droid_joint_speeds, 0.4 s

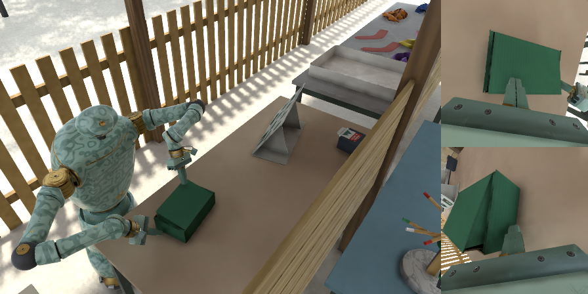R joints 105 65 -93 127 -116 44 44, 548 -144 43, 42 61 -67, 32 -79 -52, 0. L joints 125 38 -85 119 -120 92 54, 538 75 145, 36 -28 -89, -10 -96 26, 0. Torso joints 128. Base. Camera 1189 -692 1178, -39 66 -65, 87 49 -3

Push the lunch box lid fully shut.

[0.00, 0.00, 0.00, 0.00, 0.00, 0.00, 0.00, 1.00, 0.04, -0.52, -0.16, -0.27, -0.15, 0.17, 0.20, 0.95, 0.000, 0.000, 0.000, 0.000]
